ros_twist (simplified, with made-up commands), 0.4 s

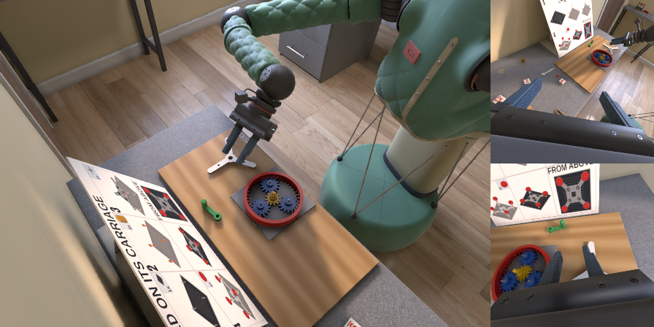R 753 67 82, 70 35 -62, 44 -90 -1, 39. L 523 604 251, 62 -53 -57, -65 -76 0, 110. Camera 913 569 757, -21 -55 -81, -93 36 -1

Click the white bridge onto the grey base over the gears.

right_twist: {linear: {x: 0.010, y: -0.078, z: -0.006}, angular: {x: -0.03, y: 0.02, z: -0.32}}
right_gripper: {position: 0.039}
left_twist: {linear: {x: 0.001, y: 0.001, z: -0.001}, angular: {x: 0.00, y: 0.00, z: 0.00}}
left_gripper: {position: 0.110}
